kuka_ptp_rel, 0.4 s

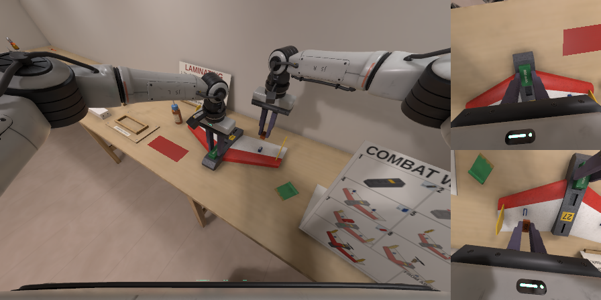R joints 99 19 -109 59 -74 81 70, 594 -155 103, 0 0 -100, 54 84 0, 19. L joints 97 8 -111 70 -80 74 27, 541 39 62, 6 3 -100, 53 84 6, 30. Torso joints 389. Base. Head 0 49. Camera 148 0 505, 66 0 -75, 0 -100 0

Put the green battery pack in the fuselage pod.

R: PTP_REL {A1 0.02, A2 0.06, A3 0.00, A4 0.09, A5 -0.01, A6 -0.02, A7 0.02}
R: GRIP(0.0)
L: PTP_REL {A1 -1.55, A2 0.10, A3 1.07, A4 -3.10, A5 2.10, A6 0.72, A7 -3.47}
L: GRIP(0.0)
